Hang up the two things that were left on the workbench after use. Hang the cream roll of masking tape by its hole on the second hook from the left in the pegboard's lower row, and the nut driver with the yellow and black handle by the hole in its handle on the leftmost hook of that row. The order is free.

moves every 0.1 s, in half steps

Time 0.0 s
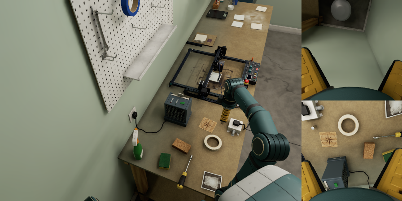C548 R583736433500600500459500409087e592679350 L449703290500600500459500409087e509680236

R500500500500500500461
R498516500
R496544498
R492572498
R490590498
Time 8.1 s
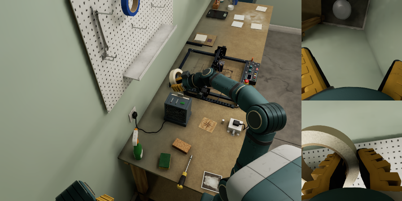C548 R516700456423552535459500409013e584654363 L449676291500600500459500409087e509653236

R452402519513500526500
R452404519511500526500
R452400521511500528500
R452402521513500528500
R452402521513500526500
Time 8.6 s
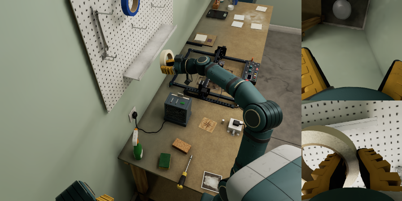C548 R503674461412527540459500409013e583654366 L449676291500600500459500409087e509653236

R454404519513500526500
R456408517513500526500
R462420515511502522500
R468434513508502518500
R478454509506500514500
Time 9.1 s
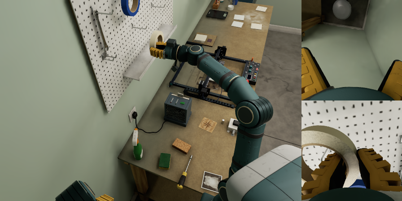C548 R493653465409506542458500409013e578657372 L449676291500600500459500409087e509653236

R486470506506500510500
R494486502
hold
hold
hold
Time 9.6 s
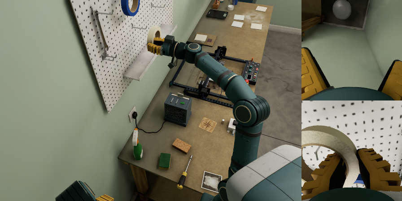C548 R490647466409500542458500409013e577657374 L449676290500600500459500409087e509653236

R495494528
R487490552
R477494563500498500500
R469496557
R459496543
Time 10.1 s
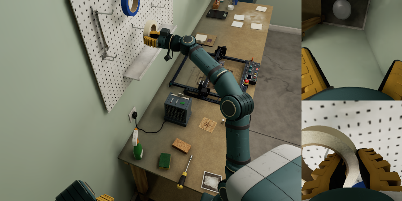C548 R484646479409500541459500409013e569664385 L449676291500600500459500409087e509653236

R453498531
R451502525
R451508525
R464520521
R478528513
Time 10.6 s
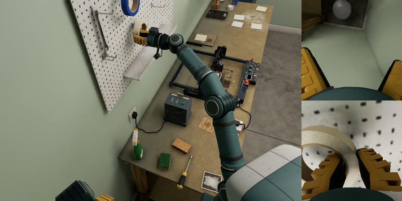C548 R472649486409500541459500409013e557673394 L449676291500600500459500409087e509653236

R490530508
R496528506500500500533
R498518504
hold
R500500498
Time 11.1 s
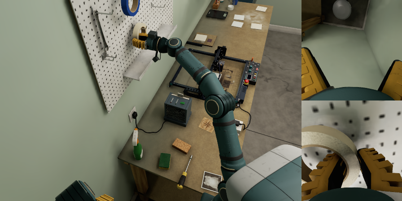C548 R471653487409500541459500409018e557674396 L449676291500600500459500409087e509653236

hold
hold
hold
hold
hold
R528500489
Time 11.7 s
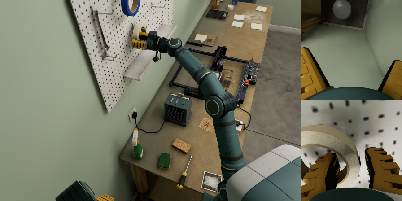C548 R472653486409500541459500409041e557674395 L449676290500600500459500409087e509653236

R557504473
R577510456498502500500
R577526446494502498514
R561550443484506492500
R541572445472512487500
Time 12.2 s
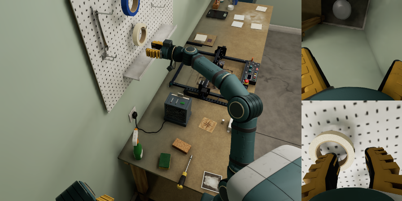C548 R490661474411506545455494411041e574661381 L449676290500600500459500409087e509653236

R527582447468514487500
R521584444466514487500
R521586446466514485500
R519588446466514485500
R519588444468514485500
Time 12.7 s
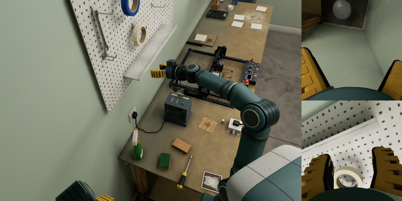C548 R495682461418529550443477421056e581655367 L449676290500600500459500409087e509653236

R519588444466514485500
R519588444466514487500
R519588444466514487500
R521588446466514485500e495492474
R519586446466514485500
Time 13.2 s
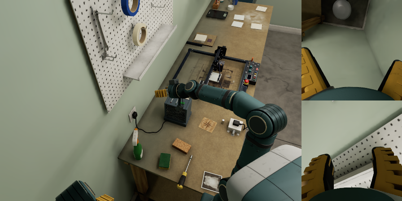C548 R501705446430553548430463439056e583652359 L449676291500600500459500409087e509653236

R521588446466514487500
R519586444468514487500
R521586446468514487500
R519584446466514487500
R519586444466514487500
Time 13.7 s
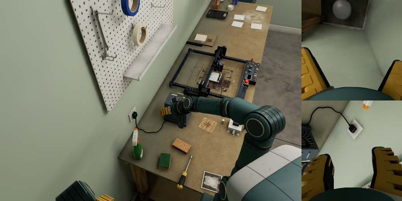C548 R507731430445576536417457463056e581651356 L449676290500600500459500409087e509653236

R521588444466514485500
R521584446466514487500
R519584446466516487500
R519584444468514487500
R521586444466514485500
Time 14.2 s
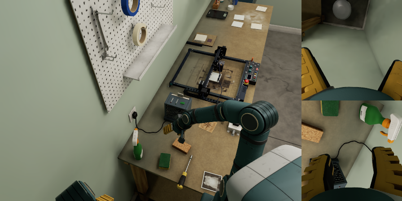C548 R512752416457588519410460485056e578653363 L449676290500600500459500409087e509653236

R519586444466514487500
R519586446468516487500
R519584446468516487500e516544582
R519582446468514487500
R521586444466514487500
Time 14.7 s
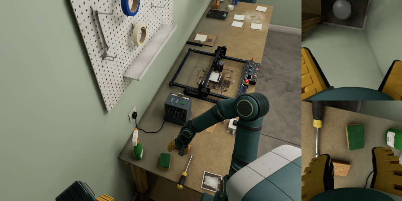C548 R518777400471595494405471510056e582663383 L449676290500600500459500409087e509653236

R519584444466514487500
R519586444466516485500
R519586444468514485500
R519582446470514487500
R519576448470514487500
